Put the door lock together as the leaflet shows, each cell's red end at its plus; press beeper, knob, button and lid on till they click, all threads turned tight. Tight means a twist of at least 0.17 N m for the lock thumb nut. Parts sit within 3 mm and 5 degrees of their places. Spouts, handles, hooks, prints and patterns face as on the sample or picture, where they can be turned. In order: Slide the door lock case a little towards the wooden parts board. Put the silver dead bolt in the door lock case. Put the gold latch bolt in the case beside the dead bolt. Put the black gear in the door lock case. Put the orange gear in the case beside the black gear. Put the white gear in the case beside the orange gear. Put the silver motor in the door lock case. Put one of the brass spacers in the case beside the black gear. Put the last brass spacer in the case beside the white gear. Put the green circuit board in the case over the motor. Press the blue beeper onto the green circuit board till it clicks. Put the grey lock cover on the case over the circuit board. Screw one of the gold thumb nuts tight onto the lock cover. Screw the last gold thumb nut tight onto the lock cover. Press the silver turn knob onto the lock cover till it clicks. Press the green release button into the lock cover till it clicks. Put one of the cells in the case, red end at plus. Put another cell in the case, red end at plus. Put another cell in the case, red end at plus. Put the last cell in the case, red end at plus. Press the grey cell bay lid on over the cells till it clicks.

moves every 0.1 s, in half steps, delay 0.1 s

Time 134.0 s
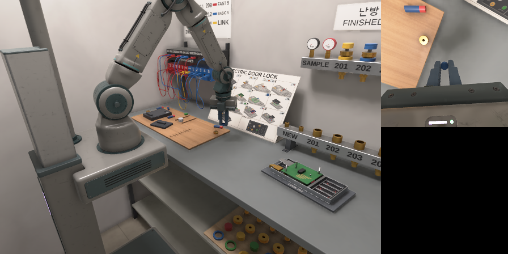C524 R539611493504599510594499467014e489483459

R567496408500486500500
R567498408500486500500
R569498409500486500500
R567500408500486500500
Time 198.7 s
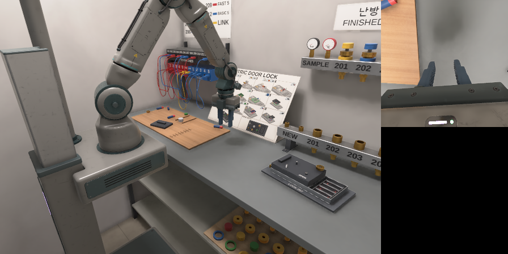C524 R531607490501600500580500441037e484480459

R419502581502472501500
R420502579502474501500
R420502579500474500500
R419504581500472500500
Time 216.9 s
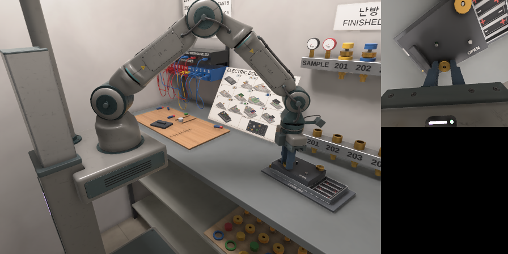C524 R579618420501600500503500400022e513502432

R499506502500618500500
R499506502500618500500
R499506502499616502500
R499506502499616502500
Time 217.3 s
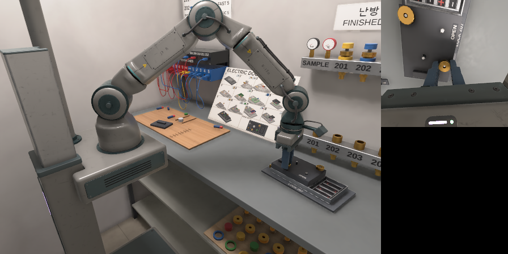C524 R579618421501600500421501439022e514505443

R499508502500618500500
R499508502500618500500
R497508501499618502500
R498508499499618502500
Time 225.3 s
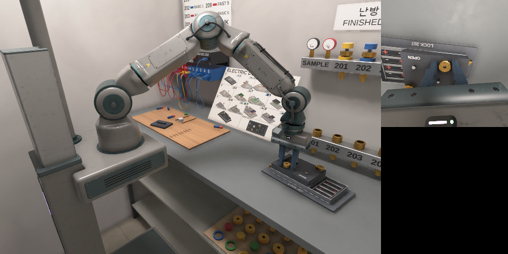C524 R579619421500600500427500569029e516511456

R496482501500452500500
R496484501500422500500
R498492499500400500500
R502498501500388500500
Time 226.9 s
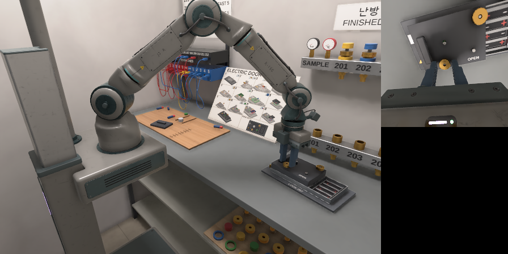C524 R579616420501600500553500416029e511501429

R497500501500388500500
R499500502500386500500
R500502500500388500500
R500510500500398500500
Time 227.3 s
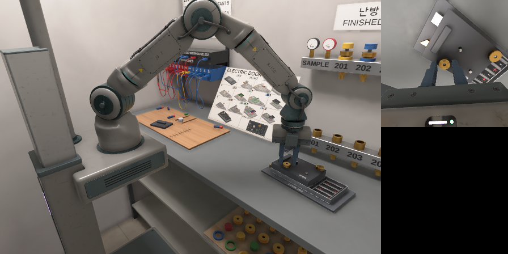C524 R579616420501600500600499491029e510502418

R500518500500414500500
R500516500500446500500
hold
hold
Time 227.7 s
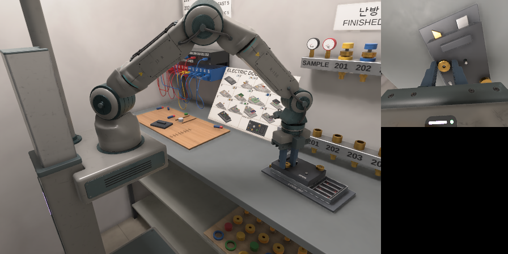C524 R579619420501600500594499533029e511504414

R499500502500500500500
R500500500500500500486
hold
hold
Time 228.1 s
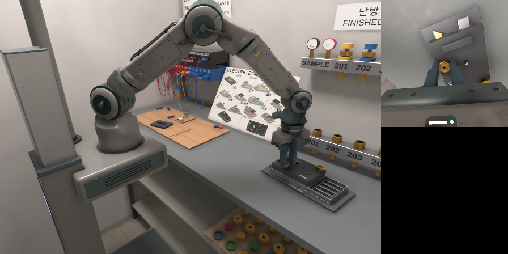C524 R579619420500600500594499533021e511504414

hold
R502500501500506500492
R500502500500542500500
R501504498500584500500
R501504498500610500500
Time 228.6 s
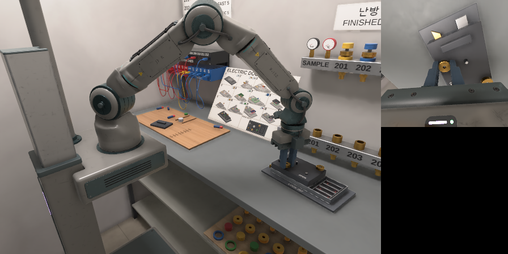C524 R579619420500600501599499514021e511503417

R501504498500616500500
R501504498500618500500
R501504498500618500500
R500504500500618500500
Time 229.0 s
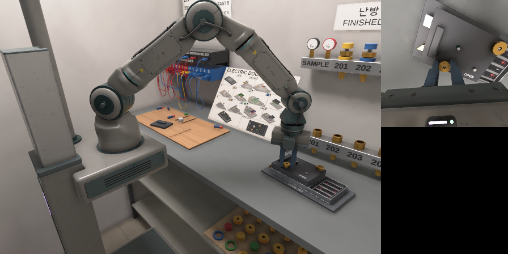C524 R579619420501600501577500436021e512503425

R500504500500618500500
R500504500499620502500
R500504500499620502500
R499504502499618502500
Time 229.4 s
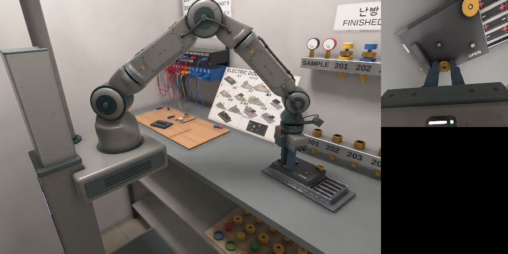C524 R579619420501600501502501400021e513503434

R499504502500618500500
R499504502500618500500
R499506502499618502500
R499506502499618502500
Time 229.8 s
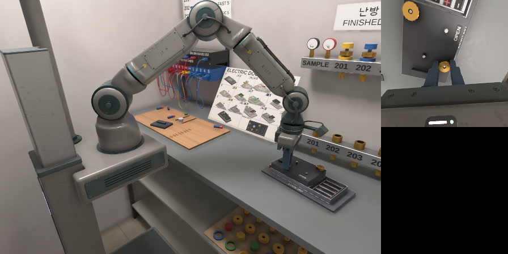C524 R579619420501600500434501425021e514504441

R499506502499618502500
R497506501500618500500
R497506501500618500500
R497506501499618502500
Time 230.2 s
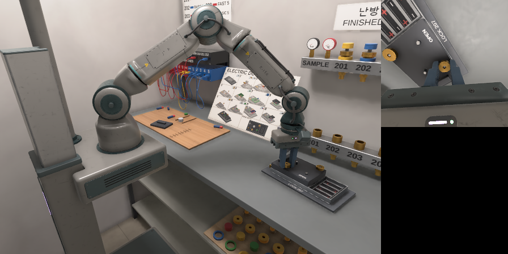C524 R579619421501600500400501510021e515508451

R498506499499614502500
R498506499499576502500
R499506502500532500500
hold
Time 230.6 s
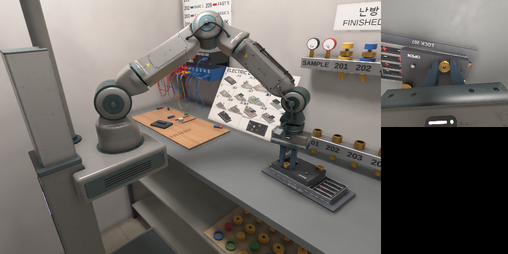C524 R579619421501600500426500568021e516511456

hold
R500500500
hold
hold
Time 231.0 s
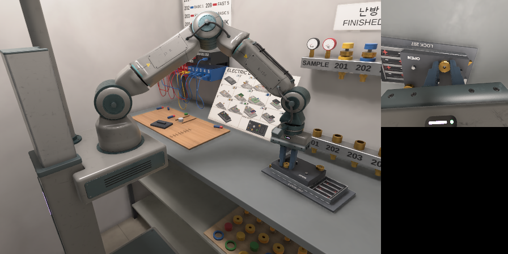C524 R579619421501600500427500569021e516511456

hold
R500500500500500500510
R500500500500500500508
hold
R499492502500482500500
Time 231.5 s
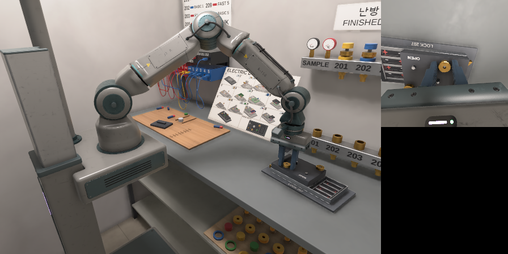C524 R579619421501600500427500569029e516511456

R497484501500458500500
R496484501500428500500
R498492499500404500500
R500498500500392500500
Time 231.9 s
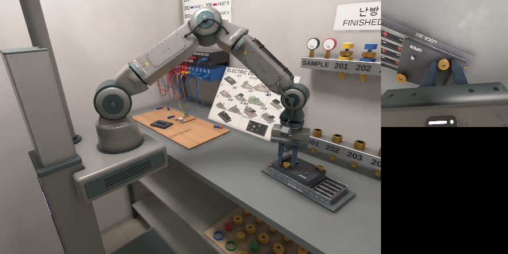C524 R579617421501600500404500527029e514507452

R502500501500388500500
R500498500500388500500
R503498499500388500500
R503498499500388500500
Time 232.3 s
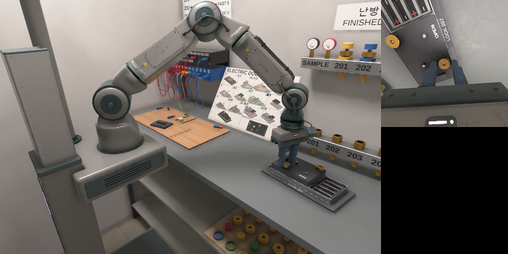C524 R579616421501600500409501458029e513504446

R500500500500388500500
R500500500500388500500
R500498500500388500500
R501498498500388500500
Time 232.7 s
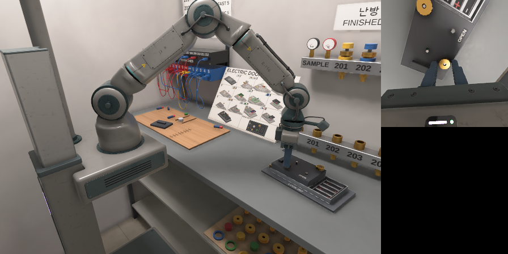C524 R579616421501600500478500402029e512502436

R501500498500388500500
R500502500500388500500
R500500500500388500500
R500500500500388500500
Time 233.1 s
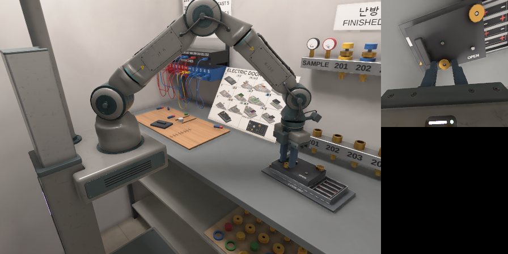C524 R579616420501600500547500412029e512501429

R500500500500388500500
R500500500500388500500
R500500500500388500500
R500508500500398500500
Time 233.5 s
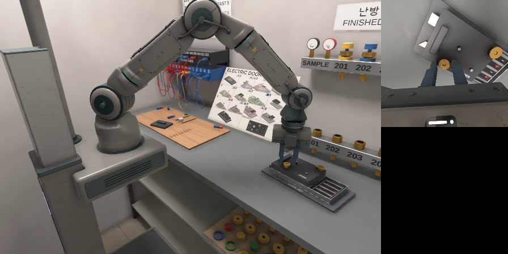C524 R579616420501600500597499474029e511501421

R500518500500410500500
R500518500500440500500
R500508500500474500500
hold
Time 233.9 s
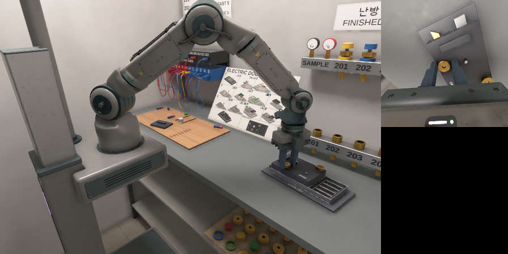C524 R580619420501600500596499529029e511504414

hold
R499500502500500500486
hold
hold
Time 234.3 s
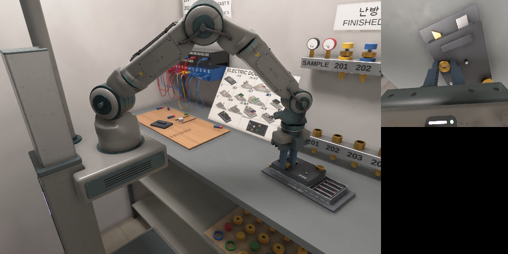C524 R579619420500600500596500529023e511504415

hold
R500500500501502498500
R500500500501532498490
R501502498501576498500
R499504497501604498500
R499504497500614500500
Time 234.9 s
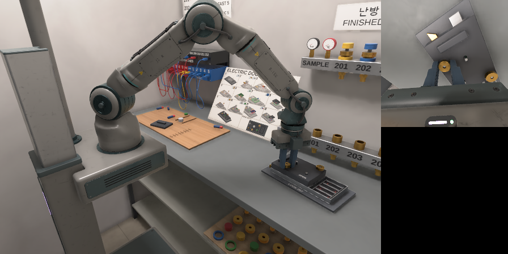C524 R579619420501600500600499494022e512503419

R499504497500616500500
R498504499500616500500
R500504500500618500500
R500504500500618500500
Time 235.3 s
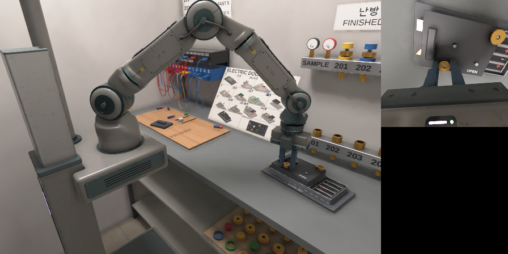C524 R579619420501600501563500422022e512502428

R500504500500616500500
R500504500500616500500
R499504502500616500500
R499504502500616500500
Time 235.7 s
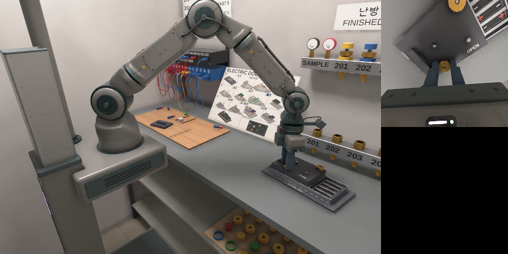C524 R579619420501600500484500401022e513503436

R499504502499618502500
R499504502499618502500
R499506502500616500500
R499506502500616500500
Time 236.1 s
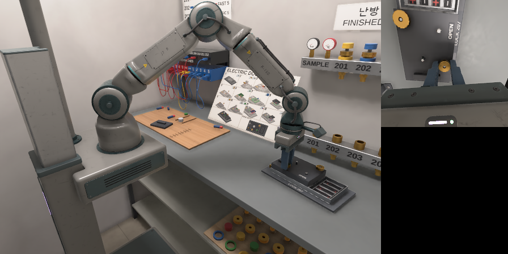C524 R579619421501600500415501447022e514506445

R499506502500616500500
R500506500500616500500
R500506500500616500500
R500506500500616500500
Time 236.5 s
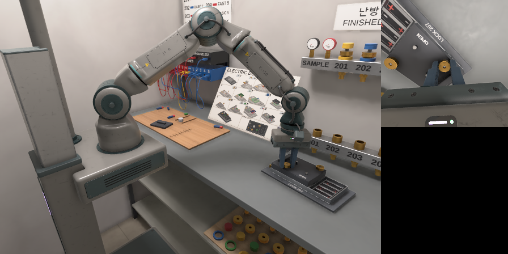C524 R579619421500600500404500527022e515509453

R500506500500584500500
R500506500500538500500
R500506500500510500500
hold
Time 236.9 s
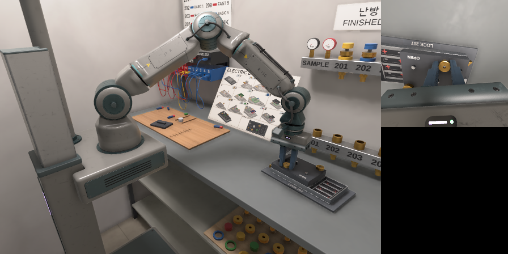C524 R579619421500600500427500569022e516511457

R500500500
hold
hold
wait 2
R500500500500500500510
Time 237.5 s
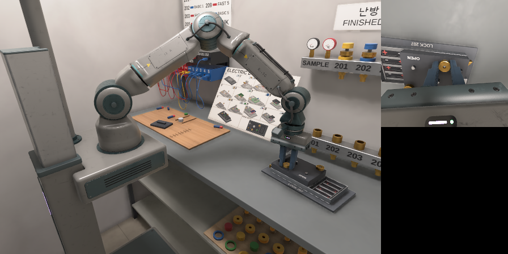C524 R579619421500600500428500569022e516511457

R500500500500500500507
hold
hold
R498494499500486500500
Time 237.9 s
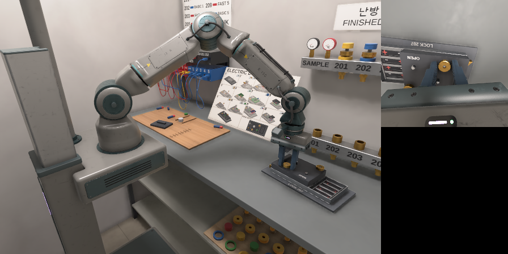C524 R579619421500600500428500569029e516511457

R496486499500462500500
R496482499500434500500
R497490501500408500500
R499496502500392500500
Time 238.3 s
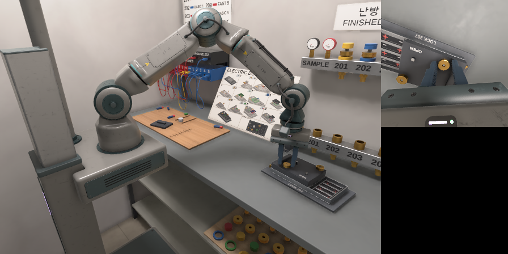C524 R579617421501600500405501531029e514507453

R500500500500388500500
R503498499500388500500
R503500499500388500500
R502498501500388500500
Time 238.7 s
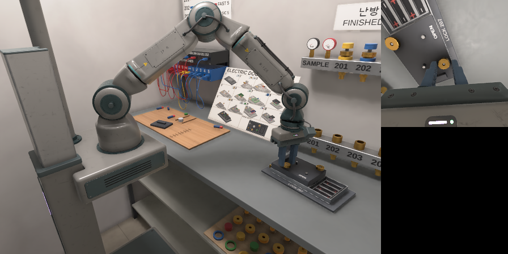C524 R579616421501600500412501452029e513504445

R500498500500388500500
R500500500500388500500
R501500498500388500500
R501500498500388500500
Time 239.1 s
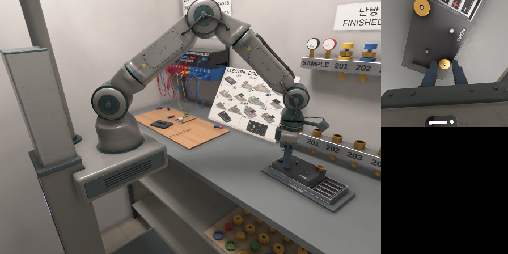C524 R579616420501600500465500406029e512502439

R501500498500390500500
R500500500500390500500
R500500500500388500500
R500500500500388500500
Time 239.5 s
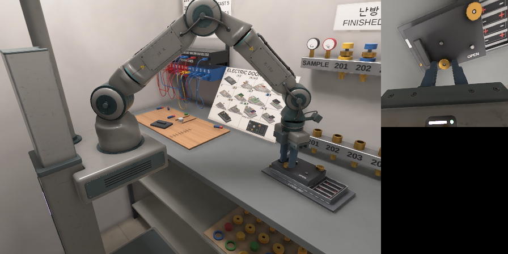C524 R579616420501600500552500415029e511501428

R500500500500388500500
R500500500500388500500
R500500500500388500500
R500506500500394500500
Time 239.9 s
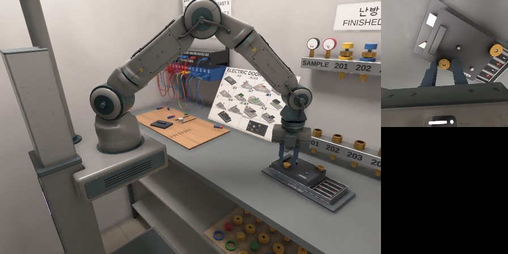C524 R579616420501600501598499480029e510502420

R500516500500406500500
R499518502500432500500
R499510502500466500500
R498502499
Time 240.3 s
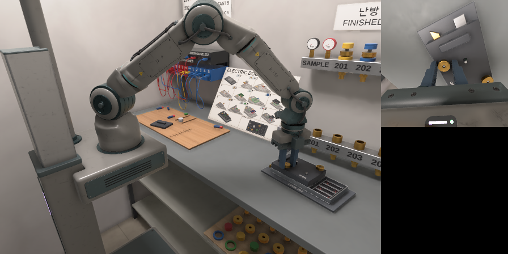C524 R579619420501600500596499529029e511504415

hold
hold
R499500502500502500485
hold
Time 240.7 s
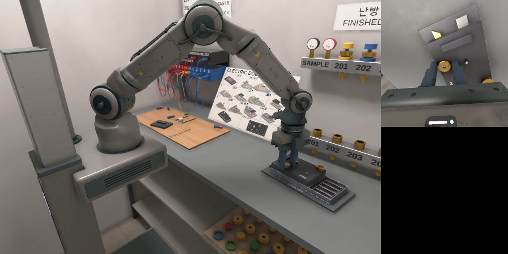C524 R579619420501600501596499529023e511504414

hold
hold
R500500500500524500500
R499502497500566500490
R499504497500600500500
